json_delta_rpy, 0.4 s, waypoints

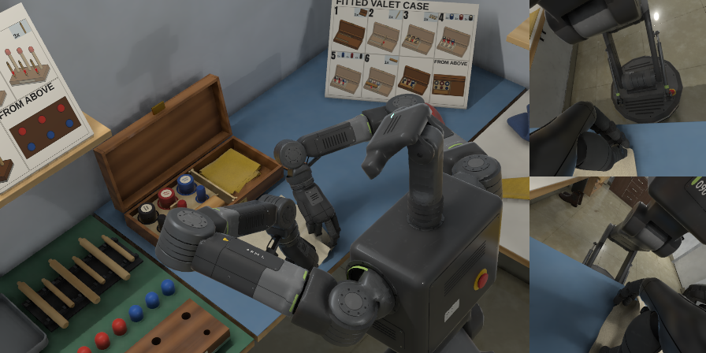R 374 -110 15, 0 0 -100, -98 21 0, 67, tips 15 8 124, 23 86 125, 5 94 124, -10 41 65, -22 40 59. L 320 70 24, 30 18 -94, 81 47 35, 0, tips 14 -41 125, 23 -48 125, 6 -48 126, -10 -43 56, -22 -42 51. Base. Camera -484 926 1496, 51 -51 -69, -73 -68 -5

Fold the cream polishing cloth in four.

{"right": {"position": {"x": -7.6, "y": 1.2, "z": -0.6}, "grip": 0.44, "thumb": {"thumb_x": 1.0, "thumb_y": 16.2, "thumb_z": -1.0}, "index": {"index_x": 0.0, "index_y": -7.5, "index_z": 0.0}, "middle": {"middle_x": 0.6, "middle_y": -9.7, "middle_z": 0.6}, "ring": {"ring_x": 0.0, "ring_y": -0.1, "ring_z": -2.4}, "little": {"little_x": 0.4, "little_y": 0.0, "little_z": -2.6}}, "left": {"position": {"x": -0.2, "y": 0.0, "z": 0.0}, "thumb": {"thumb_x": 4.2, "thumb_y": -29.5, "thumb_z": -13.8}, "index": {"index_x": -4.2, "index_y": 14.2, "index_z": -6.8}, "middle": {"middle_x": -1.8, "middle_y": 13.9, "middle_z": -8.5}, "ring": {"ring_x": 0.1, "ring_y": 0.4, "ring_z": -0.1}, "little": {"little_x": 0.6, "little_y": 0.9, "little_z": 0.6}}, "base": {"forward": -0.1, "left": 0.0, "turn_left": 0.0}}
